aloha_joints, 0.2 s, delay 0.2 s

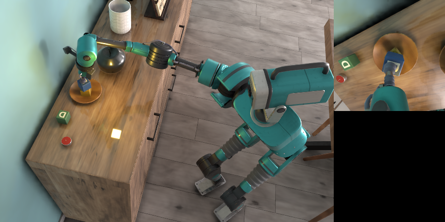R joints 126 58 -64 36 -116 94 30, 552 -544 910, 19 -15 -97, -82 -57 -7, 40. Torso joints 295. Camera 763 263 1898, -36 -43 -83, -84 54 8
[2.204, 1.004, -1.119, 0.625, -2.025, 1.638, 0.529, 1.00, 0.295]

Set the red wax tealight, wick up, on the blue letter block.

[2.183, 0.965, -1.102, 0.788, -1.996, 1.621, 0.658, 1.00, 0.295]
